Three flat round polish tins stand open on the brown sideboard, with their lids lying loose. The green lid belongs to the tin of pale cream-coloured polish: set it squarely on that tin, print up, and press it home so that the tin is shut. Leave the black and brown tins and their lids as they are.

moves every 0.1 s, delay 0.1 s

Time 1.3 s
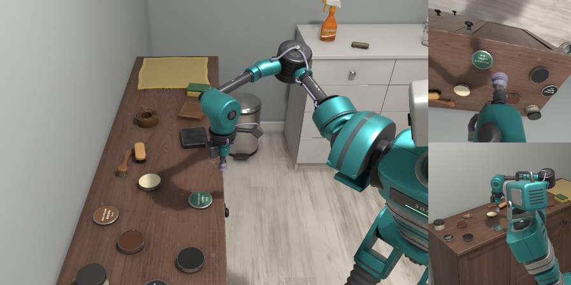C537 R499679453500600500537500407040e549623500

R474534521500511500500
R477537518500511500500
R482539514501511501500
R488538510501511501500
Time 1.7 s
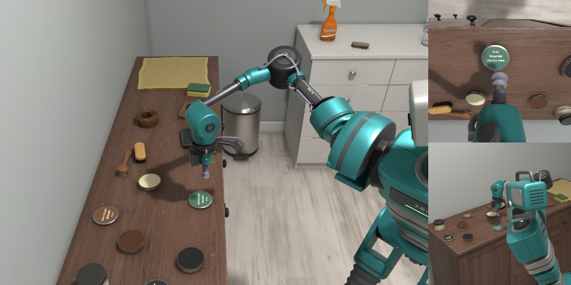C537 R489695461501600500521500402040e543628498

R493530505500510501500
R497520502500507500500
R500510500500504500500
R500503500
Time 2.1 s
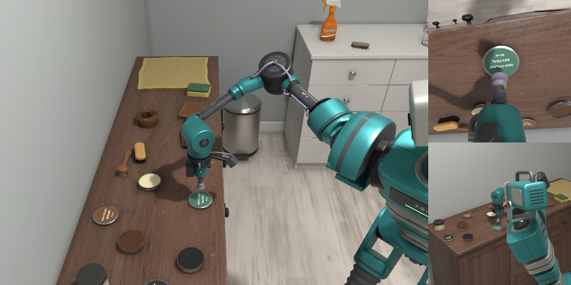C537 R487705462500600500510500400040e540630497

hold
hold
R500501499
R500508499
R500515499
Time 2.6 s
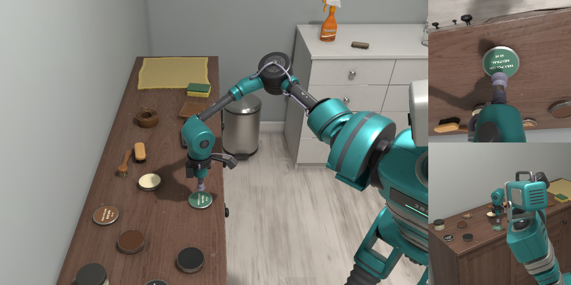C537 R487706462500600500510500400040e540631497

R500518499
R500518499500500500460
R500515500
R500511500
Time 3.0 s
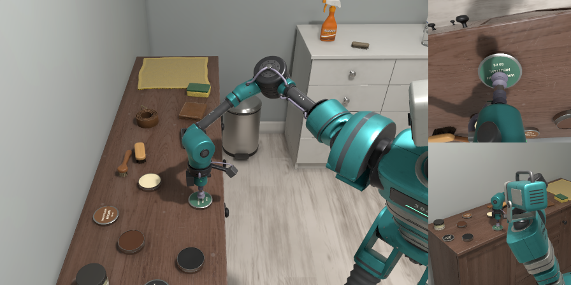C537 R487714462500600500510500400000e537633496

R500507500
R500504500
R500502500
hold
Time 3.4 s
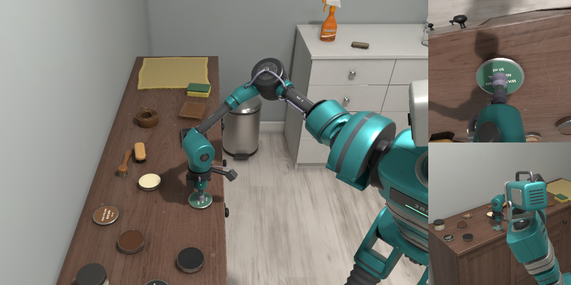C537 R487716462500600500510500400000e536634495

hold
R500495500500504500500
R499486500500507500500
R497472501500510500500e509494505
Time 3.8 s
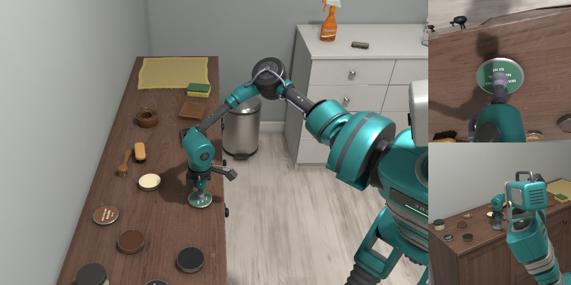C537 R486713462500600500504500400000e537633496

R492462504500514500500
R479464510500515500500
R466471516500515500500
R457482520500515500500
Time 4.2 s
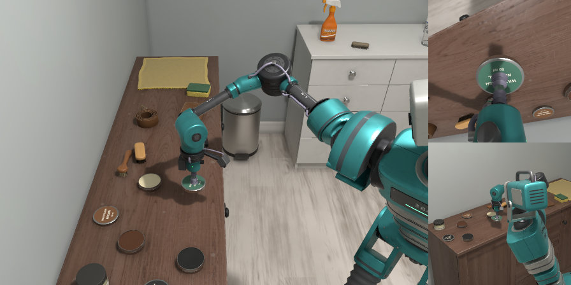C537 R478698466500600500482500402000e537632496

R453491522500515500500
R451497522501515501500
R452501522501515501500
R457509520501515501500
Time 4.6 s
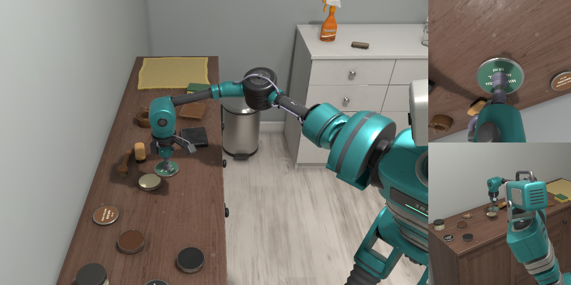C537 R457695476500600499460500408000e525642487

R464516517501514501500
R479518510501512501500
R493516503501509500500
R498509501
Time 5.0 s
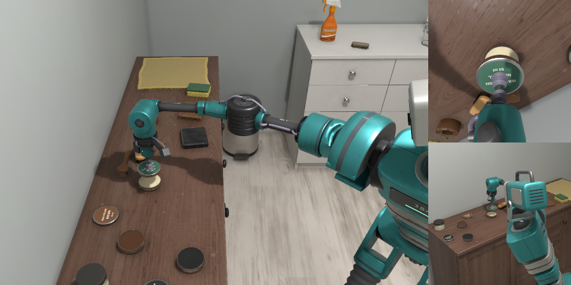C537 R447702481500600500444500417000e517652477

hold
hold
hold
R500506498
R500512497
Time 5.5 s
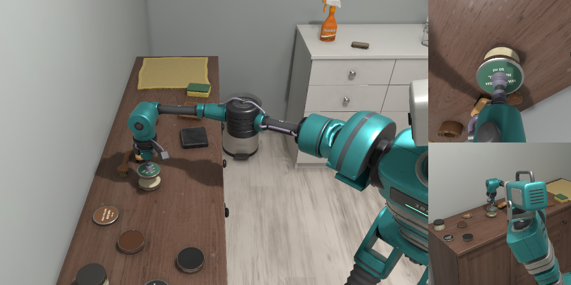C537 R447703481500600500443500418000e516653476

R500514498
R499514499
R500512500
R500509500
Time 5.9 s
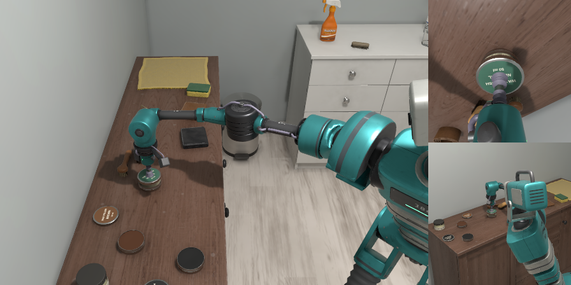C537 R447709480500600500443500418000e516656475

R500507500
R500507500
R500507500
R500507500
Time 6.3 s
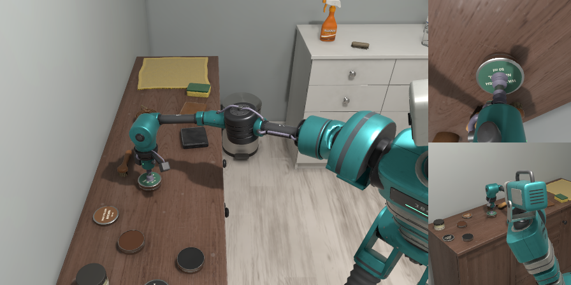C537 R447713480500600500443500418000e516657475

R500509500
R500512500
R500514500
R500514500
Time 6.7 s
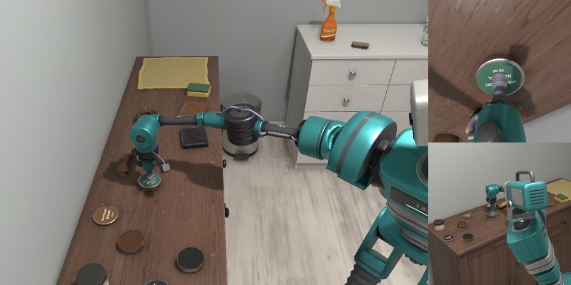C537 R447714480500600500443500418000e515658474

R500514500
R500515500
hold
R500513500
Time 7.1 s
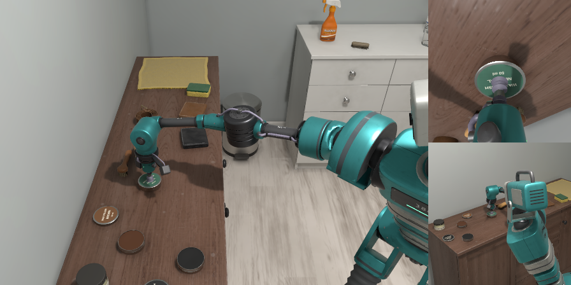C537 R447715480499600500443499418000e515658473

hold
hold
R500511500500500499530
R500509500
R500504500
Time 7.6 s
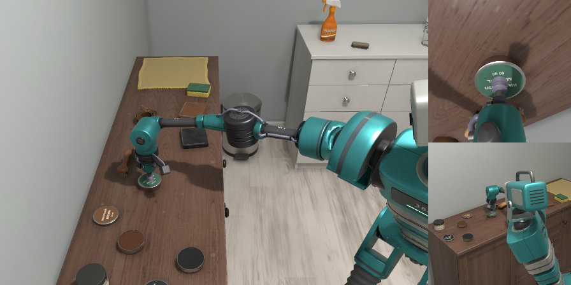C537 R447715480500600500443500418040e515658473

R500499500
R500491500
R501482500
R502468498
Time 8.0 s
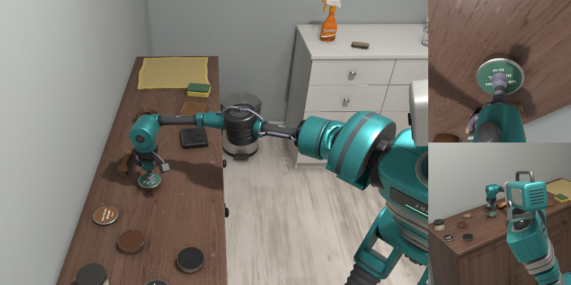C537 R447711480500600500443500418040e516656475

R505456496
R509452494
R512455493
R512466493500500500500
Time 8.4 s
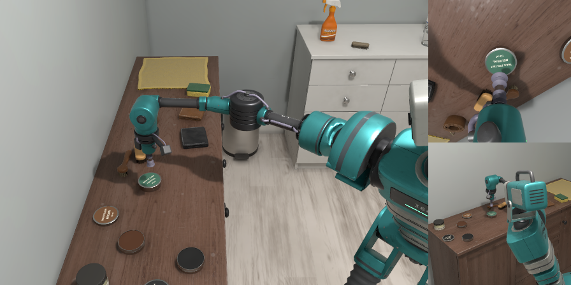C537 R450691477500600500443500418040e520647482

R509480494
R505491496
hold
hold
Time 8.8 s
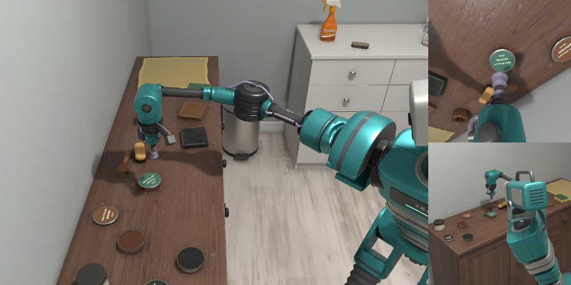C537 R453685476500600500443500418040e522644484

hold
hold
hold
hold
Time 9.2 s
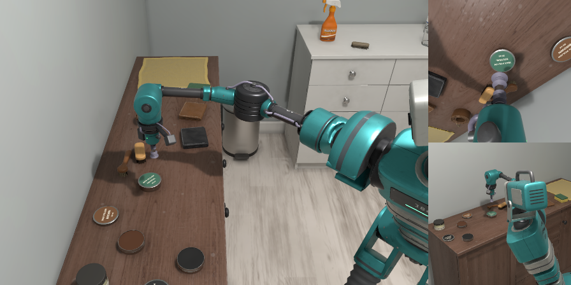C537 R453685476500600500443500418040e522644484

hold
hold
hold
hold
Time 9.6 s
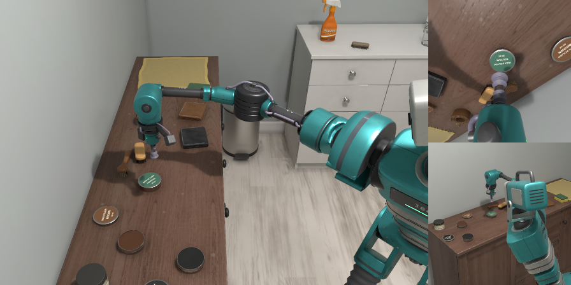C537 R453685476500600500443500418040e522644484

done
